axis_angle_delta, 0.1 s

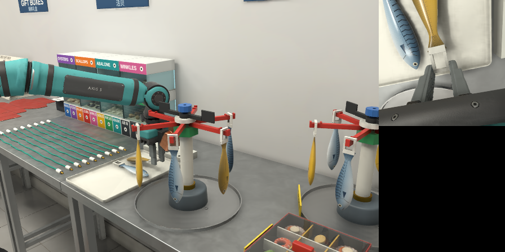R 627 -23 52, 0 0 -100, 94 35 0, 25. Base. Camera 239 -1063 528, 42 85 -31, 89 -45 -3

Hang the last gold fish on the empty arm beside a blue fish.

position: -0.6 1.6 7.4; gripper: 2.4
base: 0.0 0.0 0.0
